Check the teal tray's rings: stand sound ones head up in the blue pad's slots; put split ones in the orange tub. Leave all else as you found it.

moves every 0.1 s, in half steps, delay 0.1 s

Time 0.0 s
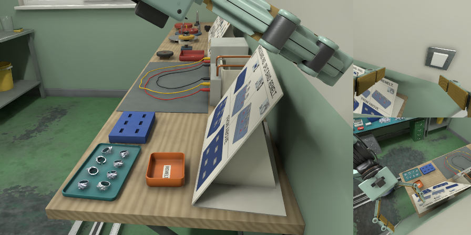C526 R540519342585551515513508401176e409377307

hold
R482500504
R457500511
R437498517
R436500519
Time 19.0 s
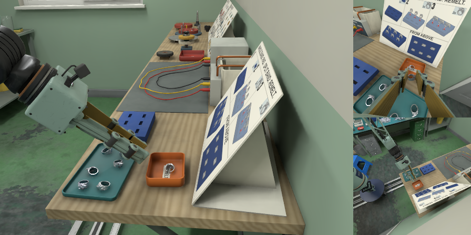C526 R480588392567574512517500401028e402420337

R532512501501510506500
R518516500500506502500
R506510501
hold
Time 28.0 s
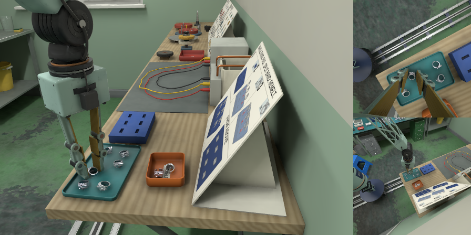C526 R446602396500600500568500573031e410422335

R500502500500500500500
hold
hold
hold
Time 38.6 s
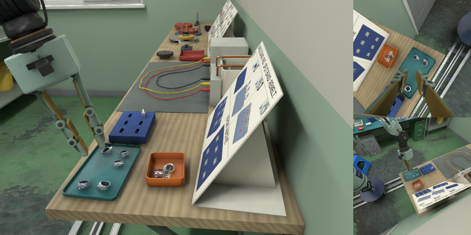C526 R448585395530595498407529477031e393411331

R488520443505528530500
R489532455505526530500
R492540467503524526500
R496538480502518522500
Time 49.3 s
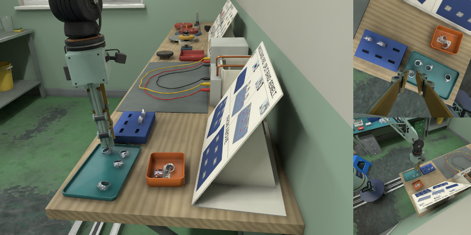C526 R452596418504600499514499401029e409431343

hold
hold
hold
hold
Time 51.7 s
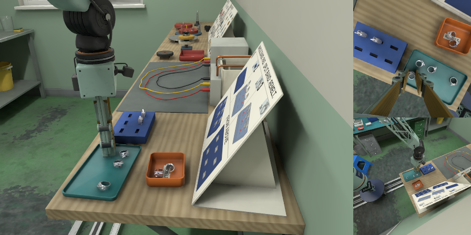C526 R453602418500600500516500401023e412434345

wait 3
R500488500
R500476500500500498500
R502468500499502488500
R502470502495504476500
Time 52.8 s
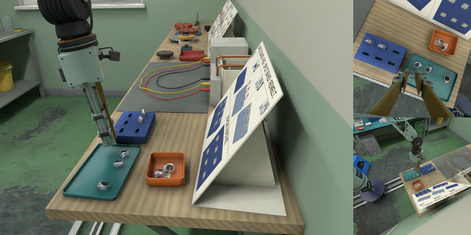C526 R454591419523597498510496401023e398426345

R512474521496508458500
R515476525498508458500
R517482528498506458500
R518488532497504456500
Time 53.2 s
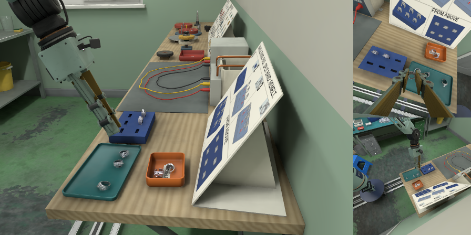C526 R456586423547588494503492400023e388429351

R518492534499504456500
R518496532501506456500
R518500532501504456500
R516504533501502456500
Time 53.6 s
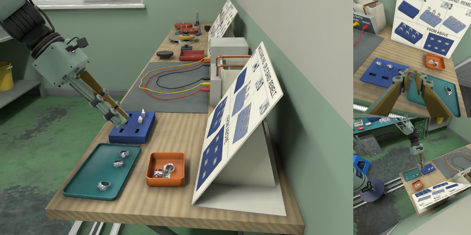C526 R460585429567574491497491400023e382436358

R518508532501502456500
R516512533501502456500
R513520527501502456500
R511524523503502453500
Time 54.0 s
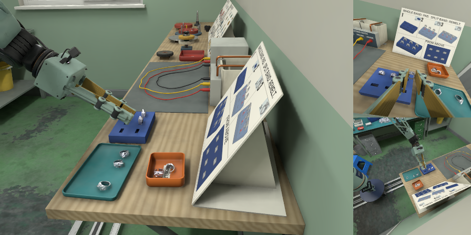C526 R464586436584553489492493401023e377452369

R510528515503500455500
R507532511502500458500
R501530506502498464500
R498528502501498470500
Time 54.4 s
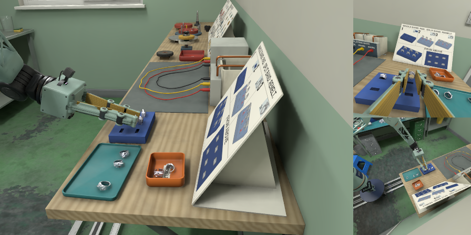C526 R466592439596525488488498401023e373478382

hold
R500508500
R500500500502500500500
hold
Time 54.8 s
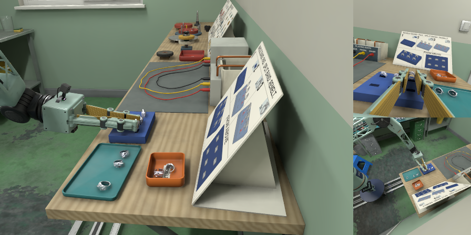C526 R466595439598514489489499401023e372485384

hold
R498504498500502500500
R498508500
R498508500
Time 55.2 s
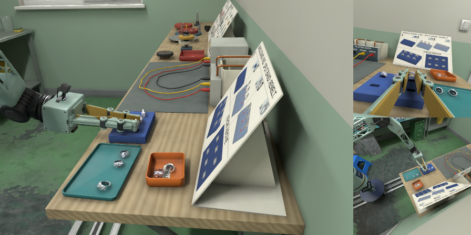C526 R466595440598515489488500401023e372485384

hold
R500504500
R500508500
hold
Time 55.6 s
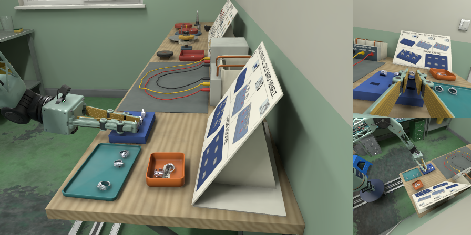C526 R465596440598515488488500401023e372486384

hold
hold
R500500500498500500510
R500500500498502500505
hold
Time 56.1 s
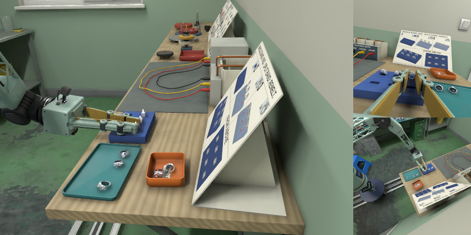C526 R465597439598515488488500401023e372487384

hold
hold
hold
R500498500
R492488501
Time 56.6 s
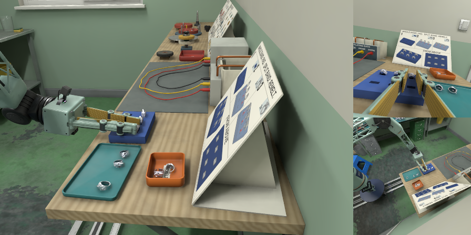C526 R465597440598515487487499401029e372487384

R486476501502500500500
R488470503511500505500
R494470501519504510500
R498468496528506513500
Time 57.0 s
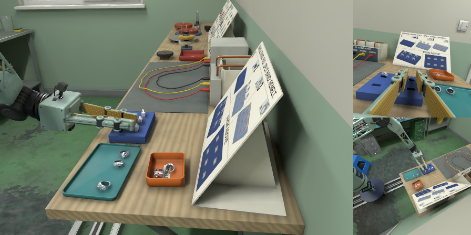C526 R463592440598517488487504401029e370480383

R497470492532508515500
R498474482534510516500
R497482474534512518500
R499488468534512518500
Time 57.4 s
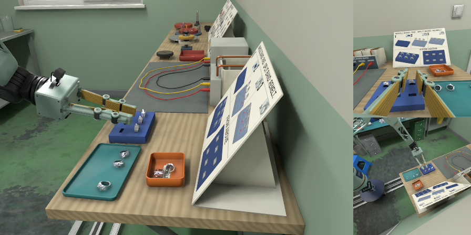C526 R463587437595529488480526405029e371465377

R498492466532514519500
R496494466532514519500
R496496466532516519500
R496496466530518521500
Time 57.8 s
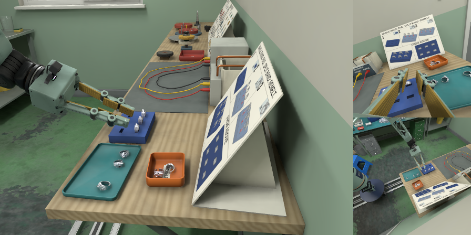C526 R462585431590541490470544415029e373455372

R496498466528518521500
R496498466530520519500
R496500464530520519500
R496500466528520521500
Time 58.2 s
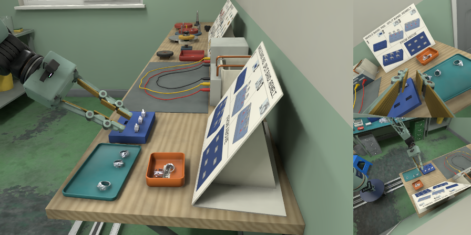C526 R461585423582556490453559434029e377441363

R496498464526522521500
R496500466526524519500
R496500466526524519500
R496500464524524520500
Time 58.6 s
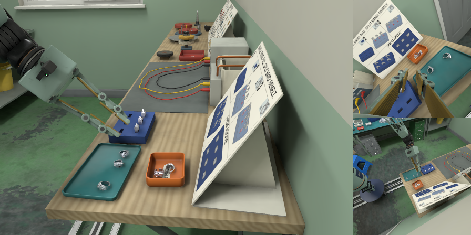C526 R460585416573568491436563456029e381431355

R498500464524524522500
R496500466522526522500
R496500464522526520500
R496500466520528520500
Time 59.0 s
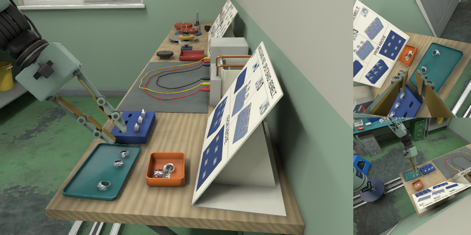C526 R459585409564577493424561478029e384425349

R496500464520528522500
R496500466518528522500
R496502464518528520500
R496502466516530520500
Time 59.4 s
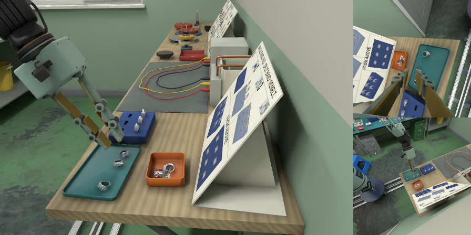C526 R458585401550586494414550506029e391417339

R496502464516530520500
R496504464514530521500
R496506466514532521500
R498504466512532523500
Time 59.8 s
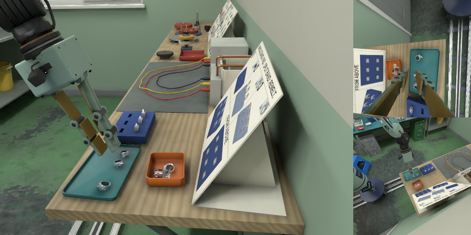C526 R457586394539592496412538528029e395413334

R496506466512532523500
R496512466510532521500
R497514468510532521500
R497516470508532521500
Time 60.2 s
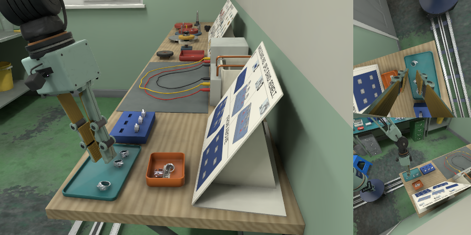C526 R456587386523597497419521555029e403411326

R497518470506532521500
R496526478506532521500
R498530484506532521500
R499530492504528520500
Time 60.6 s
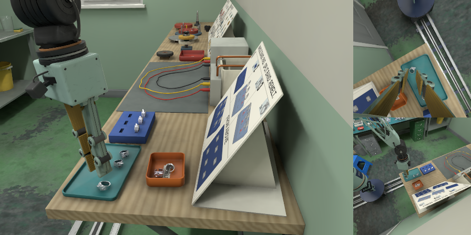C526 R455591381510599499431508572029e409412324

R500524496502520516500
R500514498501510510500
R500504498500504504500
hold
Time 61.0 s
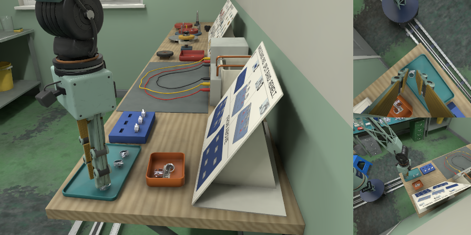C526 R455596380500600500442500582029e415416324

hold
R500512500500498498500
R500520500
R500524500500498498500
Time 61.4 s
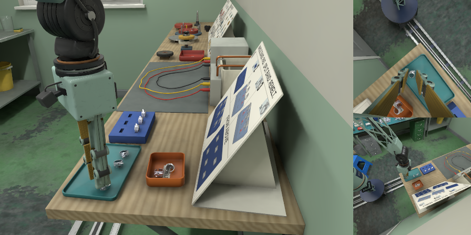C526 R455597380500600500442500582029e415416325

R502518500
R500514500
R500512500
hold
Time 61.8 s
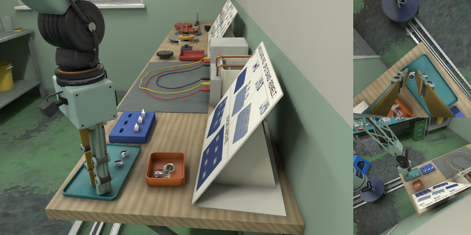C526 R455601380501600500442500581029e417419327

hold
R500502500502500500492
hold
R500502500500500500500
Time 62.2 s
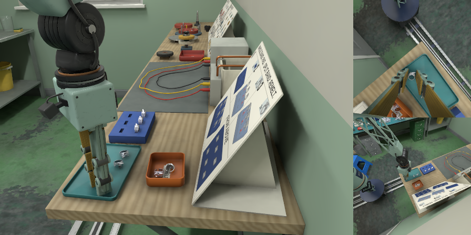C526 R455602380501600501442500581026e417419327

hold
hold
R500502500500500500496
hold
hold
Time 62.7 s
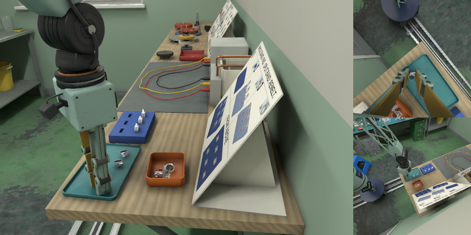C526 R455602380500600500442500581024e417419327

R500488500
R500474500500498500500
R500464502499488494500
R501462506497478488500
R499462514494472483500
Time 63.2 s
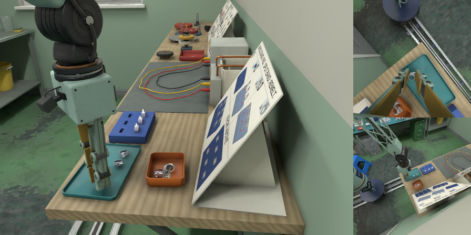C526 R455597380502600501439500579024e415416325

R501462524494470479500
R501466532492468479500
R502472538492466479500
R501480544490468479500
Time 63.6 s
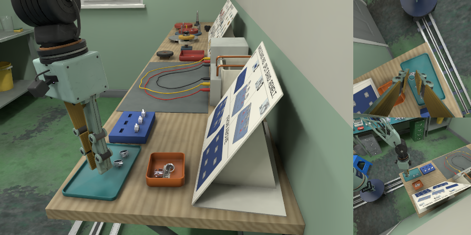C526 R455589385515599499424512563024e406411325

R499486546490468479500
R501490548490468479500
R501492548488468479500
R501496548488468479500
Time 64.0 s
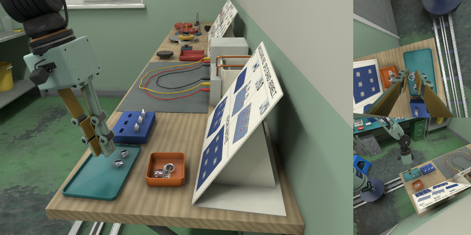C526 R456586394528596496413527542024e398413331

R501498550486470477500
R501498548486470477500
R499500550484470480500
R501500548484470480500
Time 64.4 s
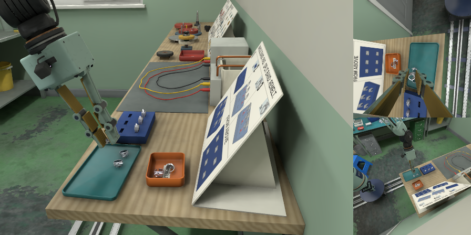C526 R456585406544590494411544514024e390419342

R501500548484470480500
R501500548482470478500
R499500550480472478500
R499502548478474480500
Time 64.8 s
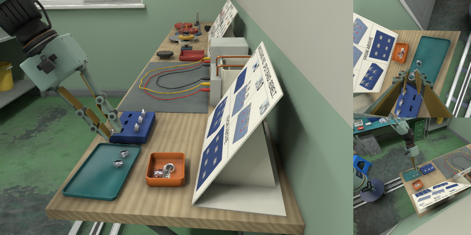C526 R456585416556582493418555488024e384427350

R499500548478474480500
R501500548478474480500
R501500548478474480500
R501500548476474480500
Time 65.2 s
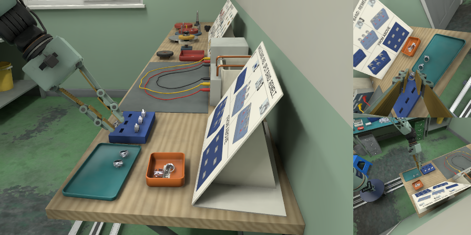C526 R456585426567573491429561464024e379436359

R499500548474476481500
R499502548474478479500
R501502548474478479500
R501500548474478479500
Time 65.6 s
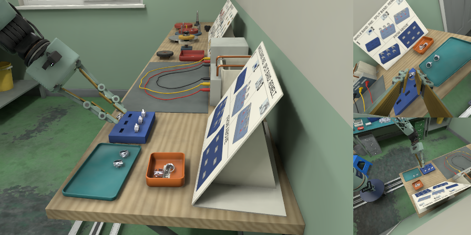C526 R456585436577562489444559441024e374447367

R501500546472478481500
R499502546470480481500
R499502546470482481500
R501504548470482479500
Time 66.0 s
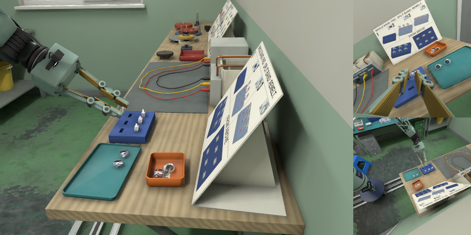C526 R456584445585552488459550424024e371457373

R503506548470482479500
R499508548470484479500
R499510546468486481500
R501514544468486481500
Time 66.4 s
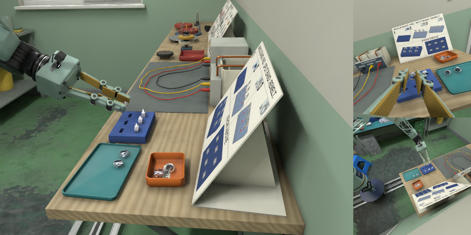C526 R456585457592537487474532409024e367477382

R502520542468486479500
R502528536468488479500
R501534530468488479500
R502534516472490483500
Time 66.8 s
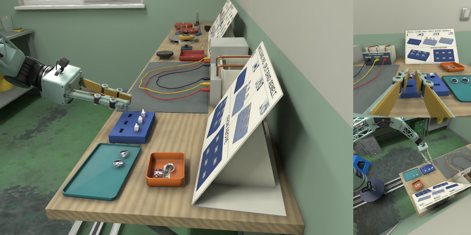C526 R457589465596525486482514403024e365491386

R501530506481492488500
R500518500489496493500
hold
hold
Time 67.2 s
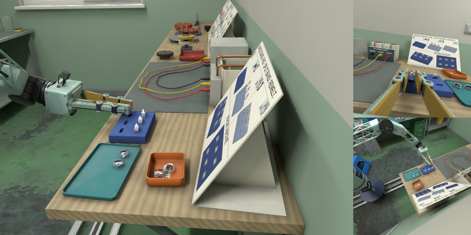C526 R456594467598514488488499401024e364505389

R502500500
hold
hold
R500504498502498500500
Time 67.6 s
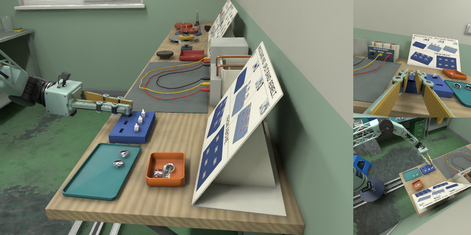C526 R457594467598515488488500401024e364504389

R500508498
R500510498500498500500
R500510500
R500508500
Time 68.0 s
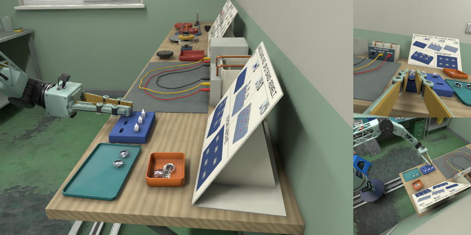C526 R457596467598514489489500401024e364505389

R500508500
hold
hold
hold
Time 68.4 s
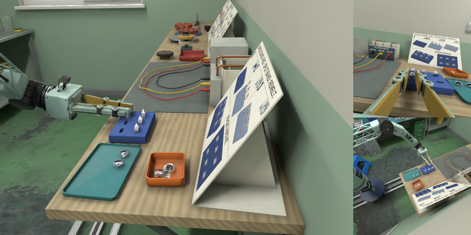C526 R457597467598515489489500401024e364505389

R500500500500500500510
R500500500500500500505
hold
hold
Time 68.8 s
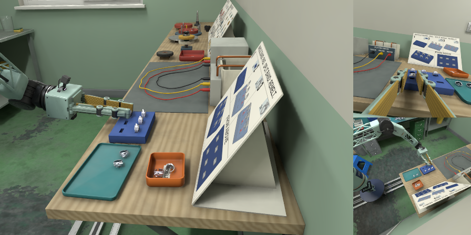C526 R457597467598515489489500401029e364505389

R496494500
R490484501
R488470501504500504500
R490462501511502511500
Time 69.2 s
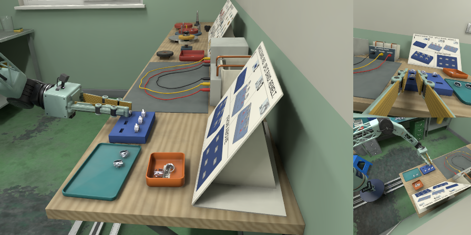C526 R455594467598515490489501401029e363502389

R497458490518504518500
R501464476523506526500
R506470461527508529500
R507480451527510531500
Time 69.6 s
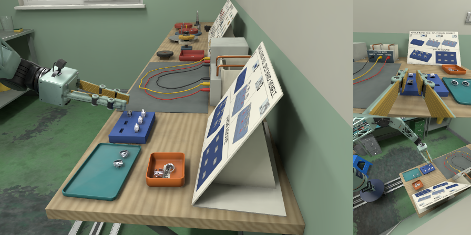C526 R455586462595531491485516402029e365481384

R506490447525512531500
R506494445523514532500
R508496445523516532500
R508498443523516532500
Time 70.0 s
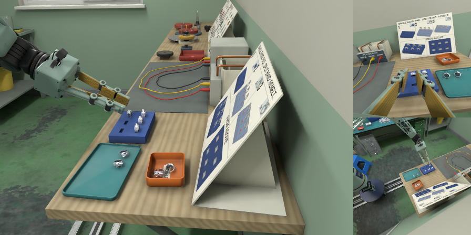C526 R456585452587548492476529407029e369464377

R506500445522518534500
R508500443522518534500
R508500445520520534500
R508500443520520532500
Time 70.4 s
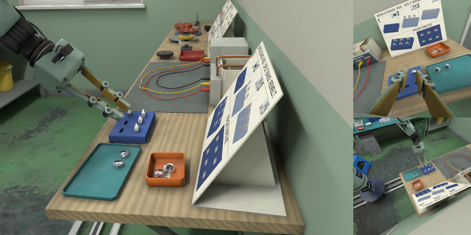C526 R458585439573568493457538418029e378443364

R506500445520520532500
R508500445518522532500
R508500447516522535500
R508502445516522535500
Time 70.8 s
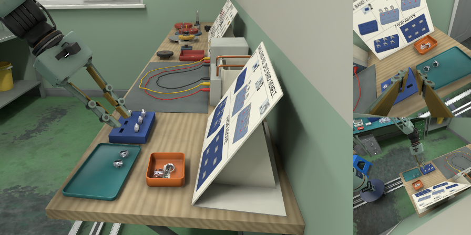C526 R459585427556582494438538431029e386431353

R508500443516522533500
R508502445514522533500
R508506445512524533500
R508508445510524533500
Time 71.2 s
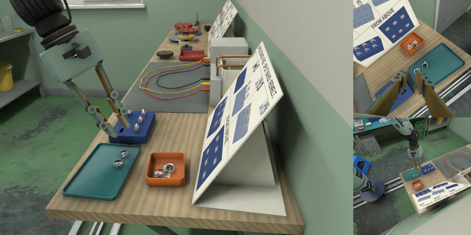C526 R460586415537593497421530447029e396422342

R506512445510524533500
R509518449508524533500
R507526453508526533500
R506538463506524534500
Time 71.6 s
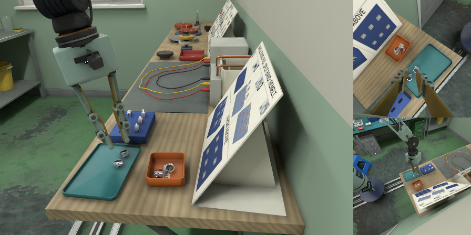C526 R461589404516599499408515464029e407420335

R503540475503520528500
R501534490502514522500
R500524498501510514500
hold
